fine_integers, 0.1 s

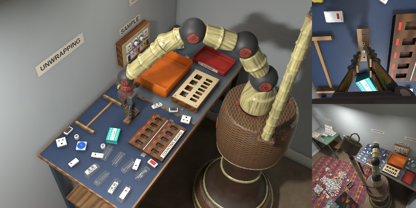R 672 107 47, 0 0 -100, -94 35 0, 18. Base. Camera 248 1228 1474, 16 -64 -75, -97 -24 0
67231,10702,4701,-17917,25797,-17,1767,0,0,0

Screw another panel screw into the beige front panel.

67163,10645,4067,-17898,25786,-34,1770,4,-23,0
